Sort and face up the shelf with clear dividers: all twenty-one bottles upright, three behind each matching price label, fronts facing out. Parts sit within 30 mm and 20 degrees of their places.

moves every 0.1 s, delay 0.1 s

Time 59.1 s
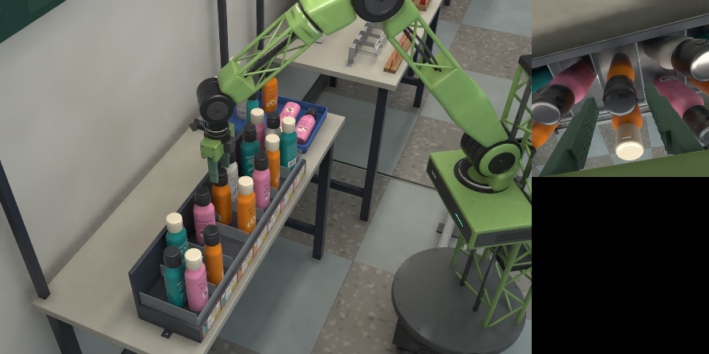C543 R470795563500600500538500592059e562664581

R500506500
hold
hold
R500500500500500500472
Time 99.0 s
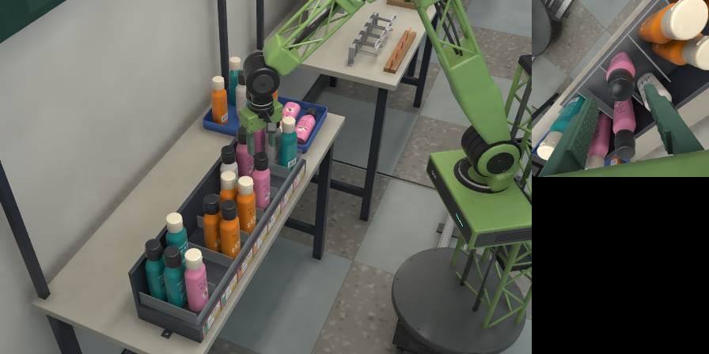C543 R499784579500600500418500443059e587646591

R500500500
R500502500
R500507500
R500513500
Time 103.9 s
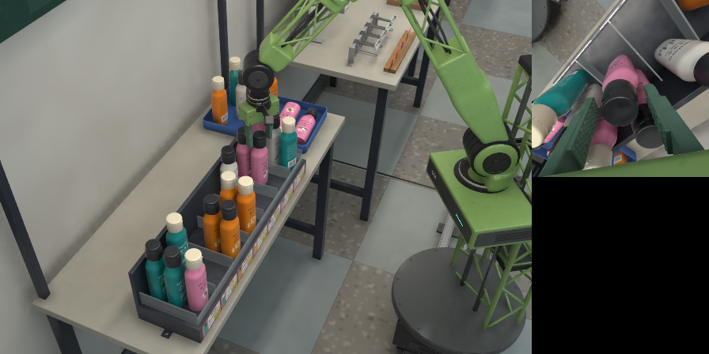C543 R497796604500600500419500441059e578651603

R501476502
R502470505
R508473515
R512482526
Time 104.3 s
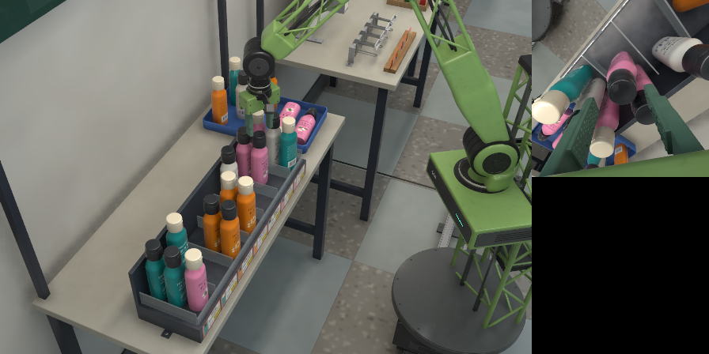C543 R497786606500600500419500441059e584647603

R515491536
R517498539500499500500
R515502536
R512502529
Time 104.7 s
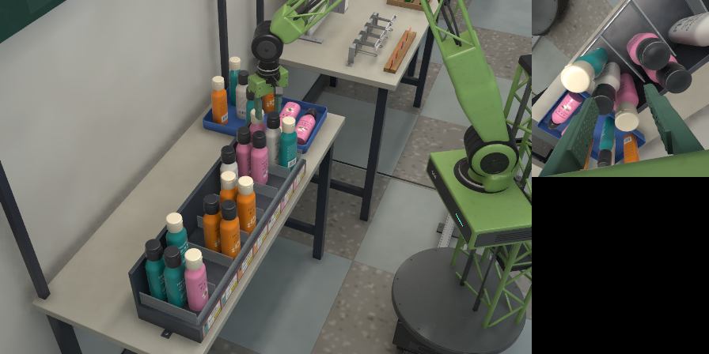C543 R504783623500600500420500441059e591644612

R509503519
R506504511
hold
hold
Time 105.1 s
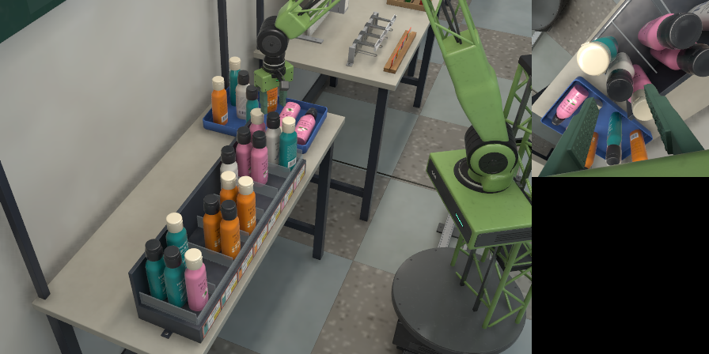C543 R507784628500600500420500440059e592643614

hold
R499507501
R500514501
R500523501
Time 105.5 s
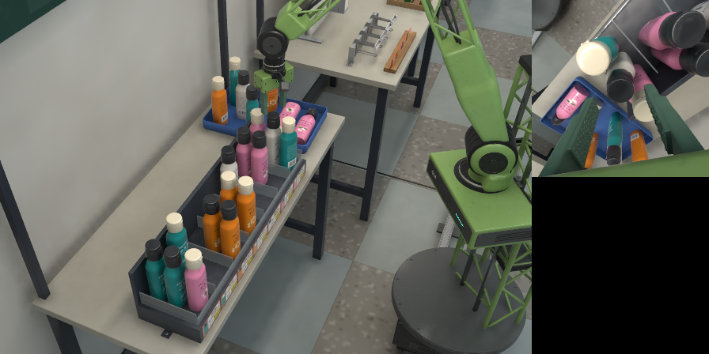C543 R507786628500600500420500441059e592644615

R500526500
R499522500
R500514500
R501506500
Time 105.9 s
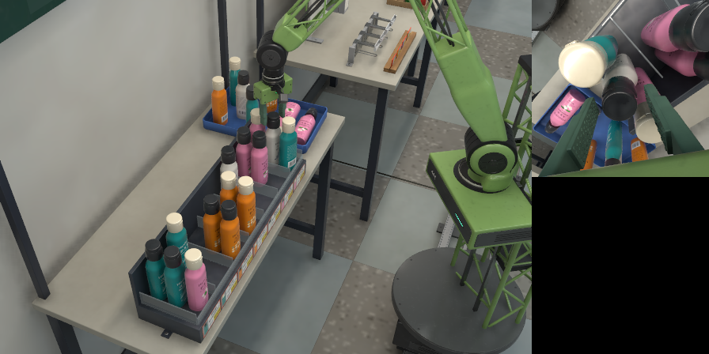C543 R507796628500600500420500441059e585648616

hold
hold
R501499500500500500472
R500500500
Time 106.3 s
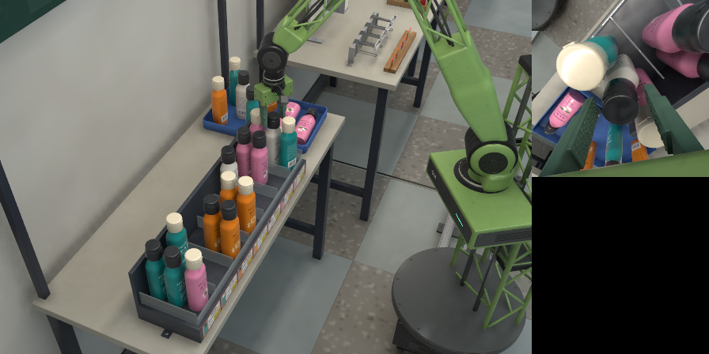C543 R507796628500600500420500441059e584648616

hold
hold
hold
hold
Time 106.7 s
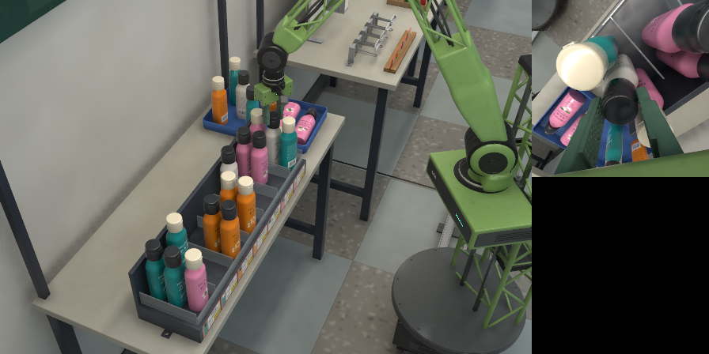C543 R507796628500600500420500441040e584648616

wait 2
R500493500
R500484500
R501469500
R500456500
R500447500
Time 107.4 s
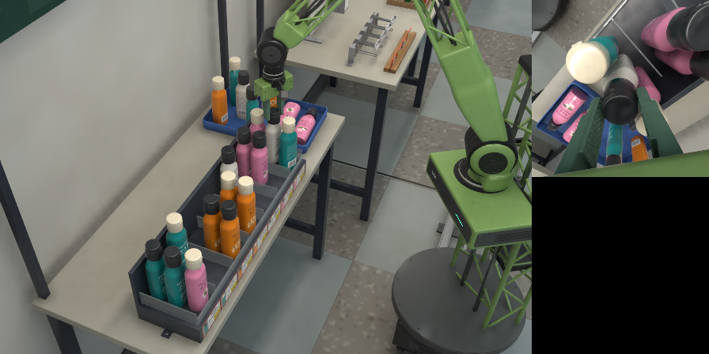C543 R507787628500600500420500441040e592644615

R499446500
R500446500
R500446499
R499446497
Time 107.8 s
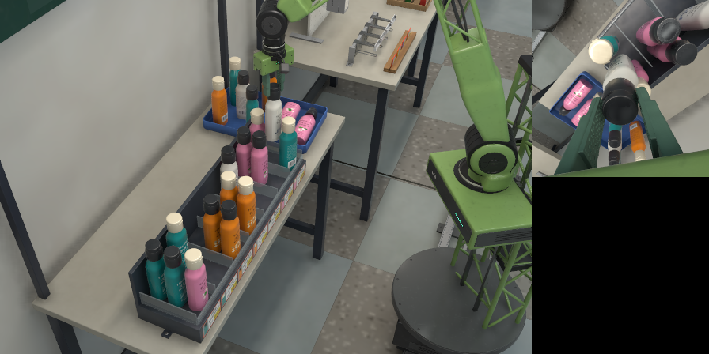C543 R507767628500600500420500441040e601639613

R498447493
R496452483
R495460471
R492474459
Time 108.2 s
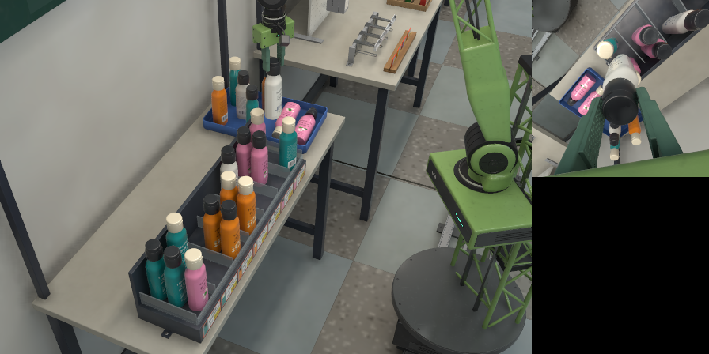C543 R507745625500600500420500441040e611635610

R491487452
R490497449
R491502450499501500500
R492511454
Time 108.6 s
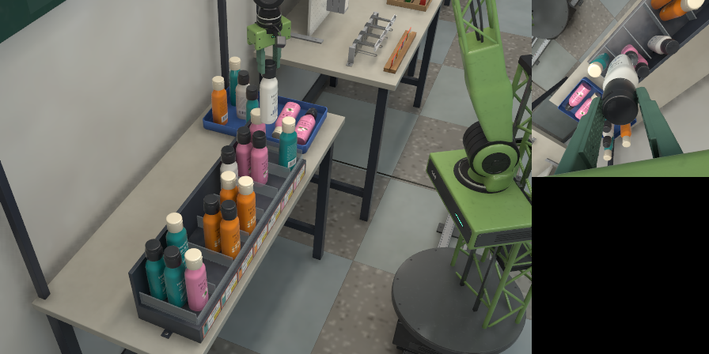C543 R503738602500600501420500441040e611635601

R493521459
R494531464
R495539469
R495546476
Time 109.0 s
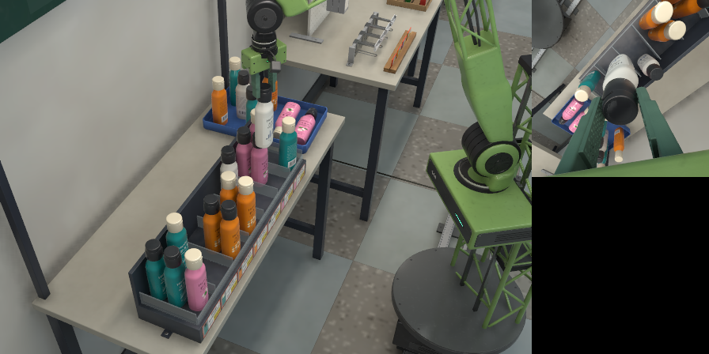C543 R500746587500600500419500441040e606637597

R497549481
R498550486
R499551490
R499551494
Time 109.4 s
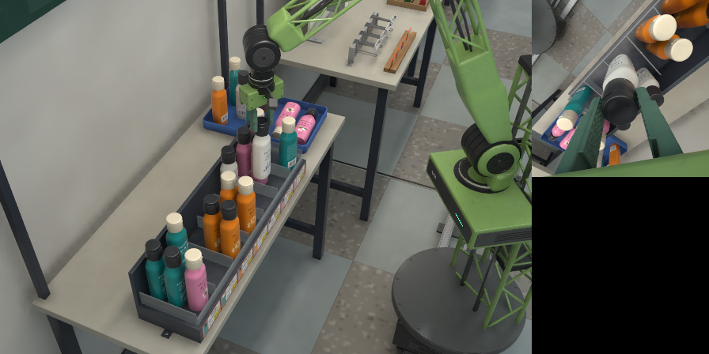C543 R499767578500600500419500441040e595642592

R500550496
R500543498
R501534499
R501522500
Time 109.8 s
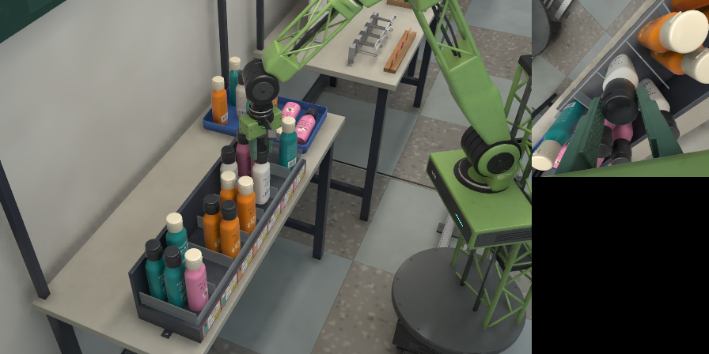C543 R498789576500600500419500441040e583648589

R500513500
R500505500
hold
hold
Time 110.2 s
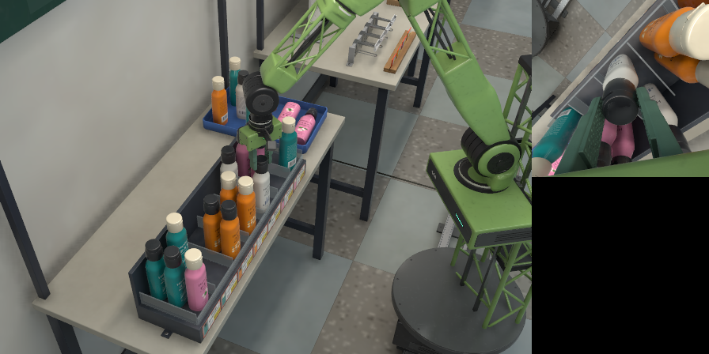C543 R498796576500600500419500441040e579651588

hold
R500500500500500500519
hold
hold
hold
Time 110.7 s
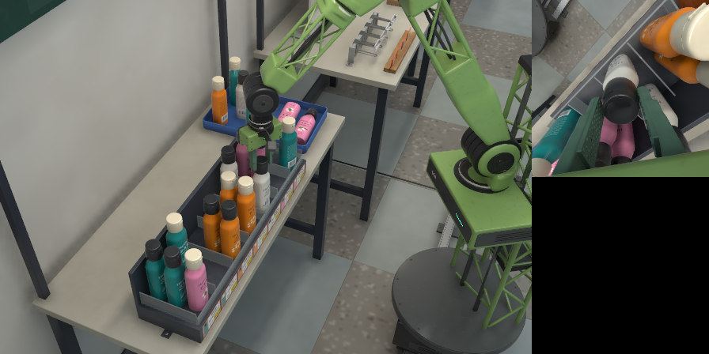C543 R498796576500600500419500441048e579651588

hold
hold
R500493500
R500485500
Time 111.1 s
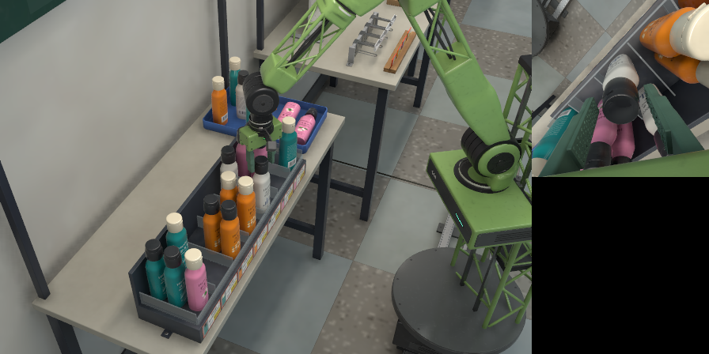C543 R498796576500600500419500441059e579651588

R500477501
R500473502500499500500
R506477511500498500500
R511484522500497500500
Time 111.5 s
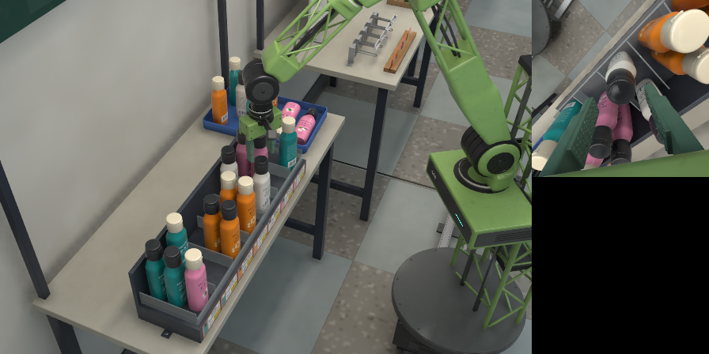C543 R499786577500600500420500440059e584648589

R516491535500496500500
R520495544500495500500
R522497549500495500500
R523499549501495500500
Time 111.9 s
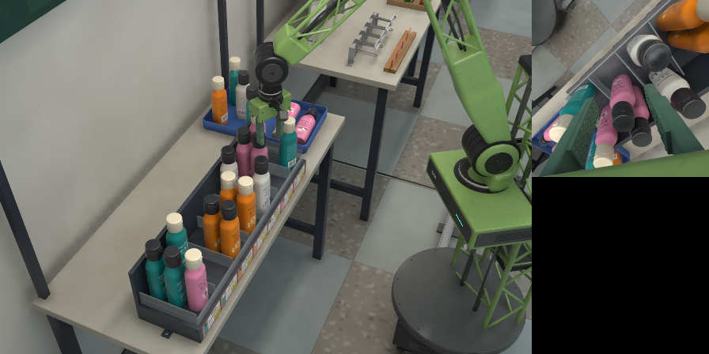C543 R506783593500600499424499436059e592643597

R522500548501495500500
R521500546500495499500
R519502540500496499500
R515503532
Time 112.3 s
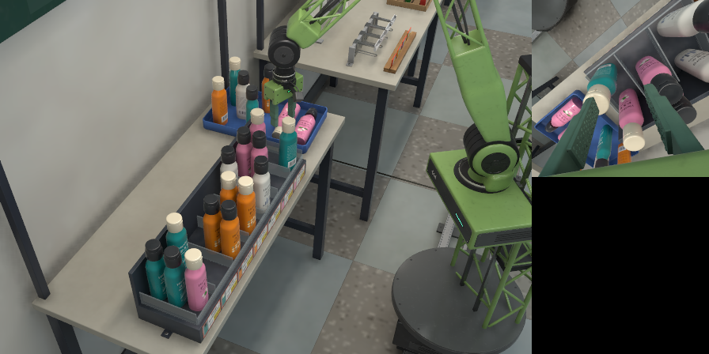C543 R515783613500600499428500430059e598640606

R510503522501499500500
R505502513
R502502505
hold
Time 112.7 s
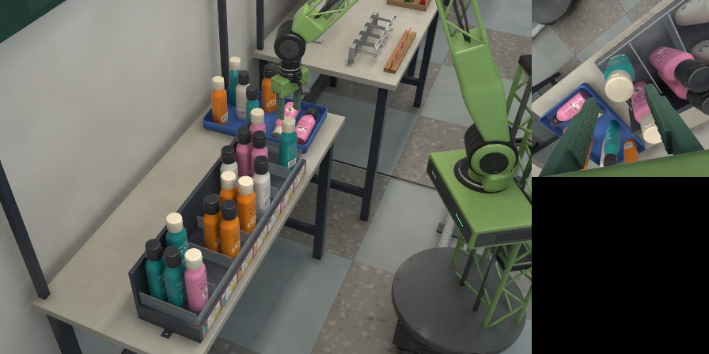C543 R519784621500600500430500429059e601639611

hold
hold
R500506500
R500514500
R500522500
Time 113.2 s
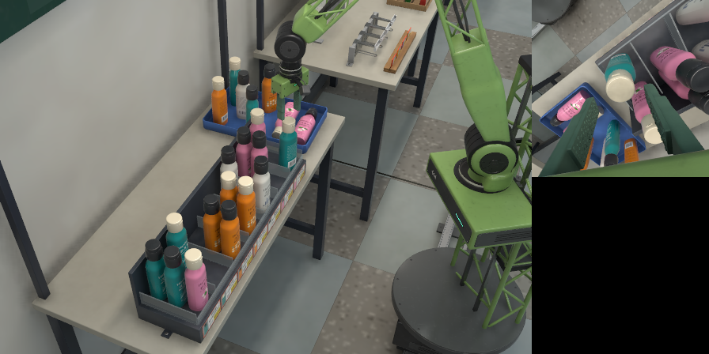C543 R519785622500600500429500429059e600640611

R500526500
R500522500
R500514500
R501506500
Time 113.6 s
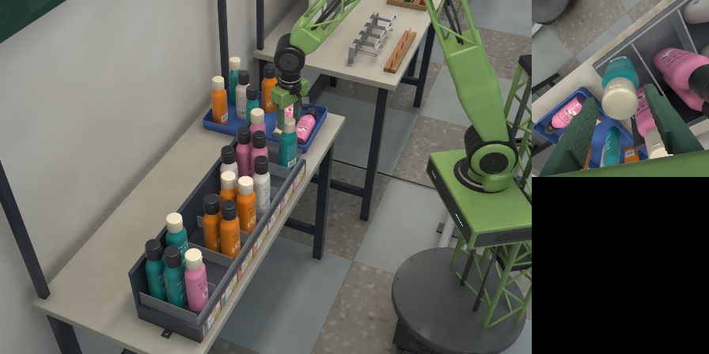C543 R519795622500600500429500429059e593643612

hold
hold
R500500500500500500472
hold
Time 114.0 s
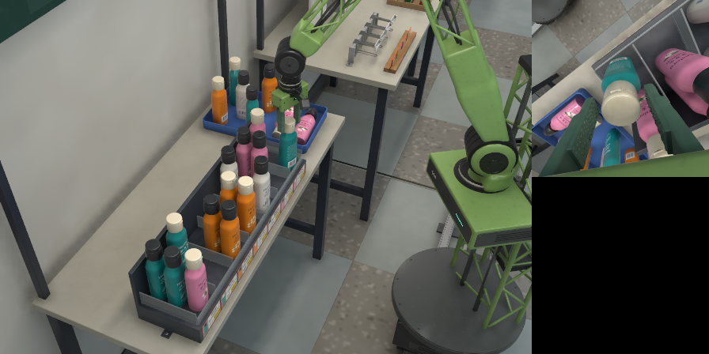C543 R519796622500600500429500429059e592644612

hold
hold
hold
hold
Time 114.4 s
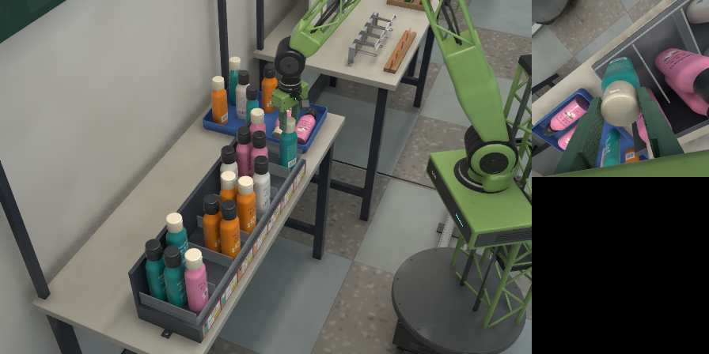C543 R519796622500600500429500429040e592644612

hold
hold
R500492500
R500482500
R500467499
